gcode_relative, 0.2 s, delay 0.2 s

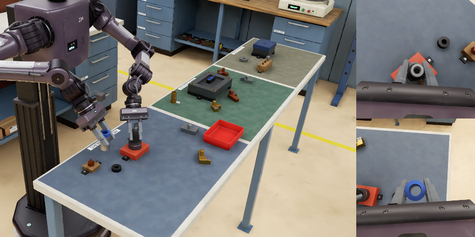R 480 -351 204, 62 3 -79, 4 -100 0, 34. L 478 -122 82, 35 -50 -79, -82 -57 0, 27. Base. Camera 1049 -1357 964, -27 83 -50, 93 35 8

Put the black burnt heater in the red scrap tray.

T1 G91 G1 X0.0 Y0.0 Z0.0 A0.0 B0.0 C0.0 S23.7
T2 G91 G1 X0.4 Y0.0 Z6.4 A0.0 B0.0 C0.0 S0.0
